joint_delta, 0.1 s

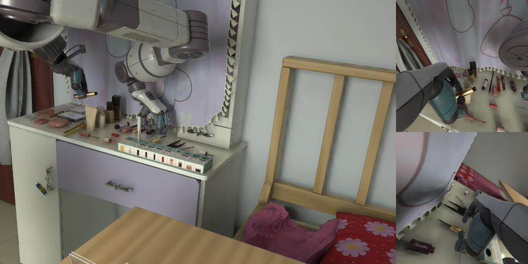R joints 101 13 -109 77 73 -102 163, 719 -38 37, 0 1 -100, -7 -100 -1, 14, tips 24 34 133, 26 81 135, 9 54 93. L joints 105 59 -111 131 26 -78 134, 611 207 147, 22 -26 -94, -78 -63 -1, 3, tips 24 -41 132, 27 -73 135, 9 -56 79. Torso joints 485. Base. Camera -440 -879 551, 82 46 -33, 51 -86 8

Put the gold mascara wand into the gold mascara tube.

R497499499496497500501496t500502499i501498500m500500500 L500500500500500500500497t501494497i501506497m500500500 B500500500
